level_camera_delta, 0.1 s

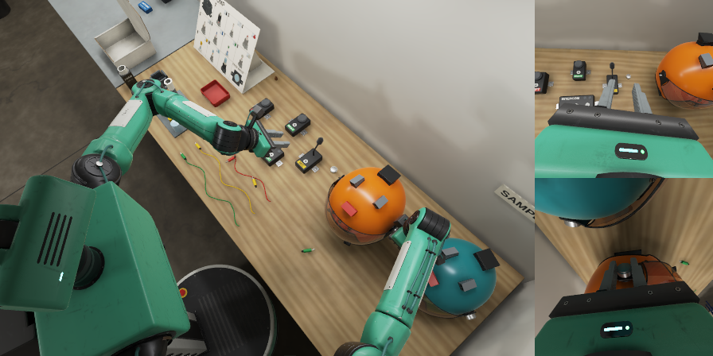R 272 1046 320, -12 97 22, -77 5 -63, 25. L -63 905 593, 68 65 34, 45 0 -89, 33. Base. Camera 1205, -11 89 45, 99 12 0

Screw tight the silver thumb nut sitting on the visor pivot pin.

R502502498495501504495 L500500499500500500500 B500500499
